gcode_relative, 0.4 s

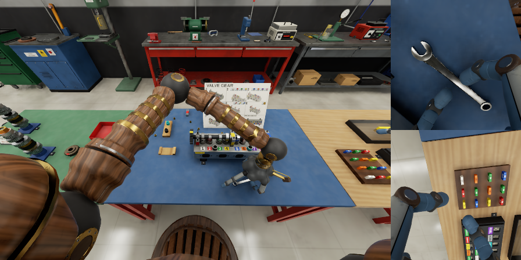R 500 -796 257, 0 0 -100, 74 -67 0, 39, tips 0 -29 179, 145 0 158, 0 29 178, -140 0 163. L 413 -218 13, 0 0 -100, -91 -41 0, 23, tips 0 22 163, 144 0 160, 0 -21 163, -146 0 158. Base. Head 10 48. Camera 113 8 686, 65 12 -75, 18 -98 0

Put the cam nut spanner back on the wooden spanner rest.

T1 G91 G1 X0.0 Y0.0 Z0.0 A0.0 B0.0 C0.0 S38.7
T2 G91 G1 X0.4 Y0.6 Z-11.5 A0.1 B-0.2 C-0.2 S23.2
